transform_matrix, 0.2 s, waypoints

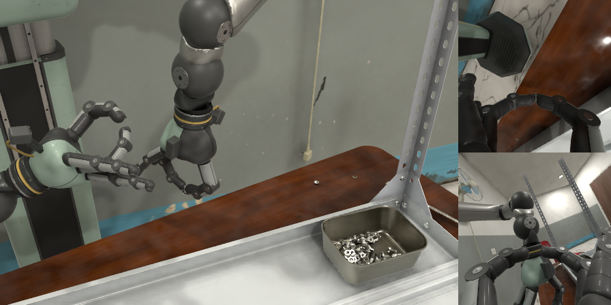R 410 80 985, 27 86 43, 94 -14 -32, 15, tips 0 -17 129, 23 101 131, 0 15 130, -23 101 131. L 388 174 810, -13 -9 -99, 91 39 -15, 2, tips 0 12 129, 23 -91 138, 0 -8 130, -23 -91 138. Camera 990 -105 1313, -72 44 -54, 53 85 0
right matrix: 0.213 0.939 0.271 0.410 -0.489 -0.138 0.861 0.080 0.846 -0.316 0.430 0.985; gripper: 0.015; thumb: 0.000 -0.017 0.129; index: 0.023 0.101 0.131; middle: 0.000 0.015 0.130; ring: -0.023 0.101 0.131
left matrix: -0.402 0.906 -0.131 0.388 0.915 0.394 -0.086 0.174 -0.026 -0.155 -0.988 0.810; gripper: 0.002; thumb: 0.000 0.012 0.129; index: 0.023 -0.091 0.138; middle: 0.000 -0.008 0.130; ring: -0.023 -0.091 0.138

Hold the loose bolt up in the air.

right matrix: 0.213 0.939 0.271 0.411 -0.489 -0.138 0.861 0.081 0.846 -0.316 0.430 0.985; index: 0.023 0.104 0.129; middle: 0.000 0.016 0.131; ring: -0.023 0.104 0.129
left matrix: -0.587 0.764 -0.268 0.397 0.809 0.539 -0.236 0.176 -0.036 -0.355 -0.934 0.838; gripper: 0.000; thumb: 0.000 0.011 0.128; middle: 0.000 -0.004 0.129
